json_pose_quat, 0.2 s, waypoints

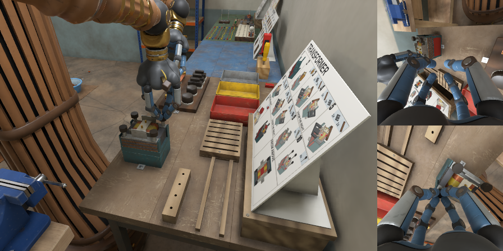R 508 -22 160, 0 0 -100, -99 16 0, 12, tips 0 -16 178, 16 -1 178, 1 16 177, -16 0 177. L 441 173 205, 6 -70 -71, -75 44 -50, 35, tips 0 28 179, 27 0 179, 0 -28 179, -28 0 178. Base. Camera 788 -573 542, -27 77 -58, 95 32 0
{"right": {"position": [0.508, -0.022, 0.160], "rotation": [0.001, -0.647, 0.763, -0.001], "gripper": 0.012, "thumb": [0.000, -0.016, 0.178], "index": [0.016, -0.001, 0.178], "middle": [0.001, 0.016, 0.177], "ring": [-0.016, 0.000, 0.177]}, "left": {"position": [0.441, 0.173, 0.205], "rotation": [0.132, 0.389, -0.838, 0.358], "gripper": 0.035, "thumb": [0.000, 0.028, 0.179], "index": [0.027, 0.000, 0.179], "middle": [0.000, -0.028, 0.179], "ring": [-0.028, 0.000, 0.178]}, "base": [0.000, 0.000, 0.000]}

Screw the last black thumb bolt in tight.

{"right": {"position": [0.509, -0.022, 0.157], "rotation": [0.000, -0.474, 0.880, -0.001], "gripper": 0.001, "thumb": [0.000, -0.013, 0.177], "index": [0.010, 0.001, 0.175], "middle": [0.000, 0.012, 0.176], "ring": [-0.012, 0.000, 0.175]}, "left": {"position": [0.442, 0.173, 0.205], "gripper": 0.036, "thumb": [0.000, 0.027, 0.179], "index": [0.028, 0.000, 0.179], "ring": [-0.027, 0.000, 0.179]}}
